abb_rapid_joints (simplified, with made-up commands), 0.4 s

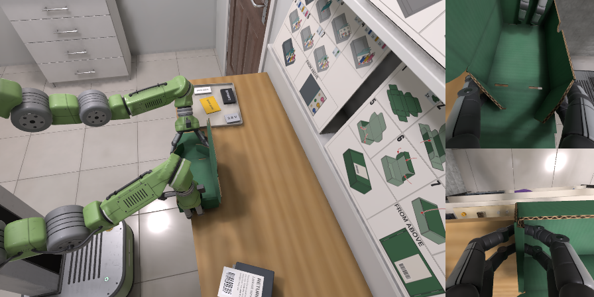R joints -14 12 42 58 44 -129 -29, 601 -79 28, 18 0 -98, 3 100 1, 5, tips 18 -11 144, 18 10 143, -18 9 143, -18 -11 144. L joints 13 26 33 35 90 -126 39, 615 142 25, 2 -71 -70, -100 -2 0, 126, tips 18 78 145, 18 -80 146, -18 -67 146, -18 61 145. Torso joints 598. Base. Camera 585 -443 862, 15 57 -81, 98 -20 4
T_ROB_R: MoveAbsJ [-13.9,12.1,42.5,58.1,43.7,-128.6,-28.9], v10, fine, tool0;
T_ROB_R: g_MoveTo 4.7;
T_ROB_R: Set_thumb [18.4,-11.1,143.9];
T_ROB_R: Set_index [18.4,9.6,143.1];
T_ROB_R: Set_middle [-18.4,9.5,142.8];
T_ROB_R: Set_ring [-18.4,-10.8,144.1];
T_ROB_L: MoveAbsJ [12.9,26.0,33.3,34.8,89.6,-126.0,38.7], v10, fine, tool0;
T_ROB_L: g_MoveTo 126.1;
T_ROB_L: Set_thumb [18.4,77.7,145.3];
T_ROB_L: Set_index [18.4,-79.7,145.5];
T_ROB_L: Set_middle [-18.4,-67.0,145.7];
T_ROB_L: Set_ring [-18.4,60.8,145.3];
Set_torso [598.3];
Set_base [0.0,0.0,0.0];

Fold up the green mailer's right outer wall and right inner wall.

T_ROB_R: MoveAbsJ [-13.5,12.1,43.2,58.0,44.2,-129.7,-28.7], v20, fine, tool0;
T_ROB_R: g_MoveTo 0.0;
T_ROB_R: Set_thumb [18.4,0.1,138.8];
T_ROB_R: Set_index [18.4,-6.2,135.0];
T_ROB_R: Set_middle [-18.4,-8.3,133.9];
T_ROB_R: Set_ring [-18.4,10.8,132.0];
T_ROB_L: MoveAbsJ [12.7,25.8,32.6,34.9,88.8,-125.6,37.9], v20, fine, tool0;
T_ROB_L: Set_thumb [18.5,75.4,146.3];
T_ROB_L: Set_index [18.4,-75.4,147.2];
T_ROB_L: Set_middle [-18.4,-65.1,146.1];
T_ROB_L: Set_ring [-18.4,55.2,146.7];
Set_base [0.1,-0.2,0.0];
